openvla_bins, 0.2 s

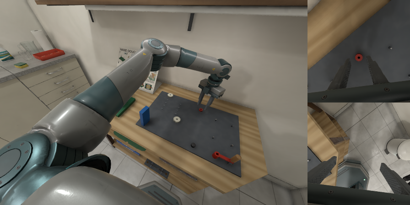R 559 252 257, 0 72 70, 29 67 -69, 128. L 323 20 675, 0 72 70, 51 60 -62, 47. Base. Head 29 44. Camera 546, 0 -72 -70

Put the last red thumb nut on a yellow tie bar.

128 128 128 128 128 128 255 127 138 137 128 128 128 101 128 128 128 128 128
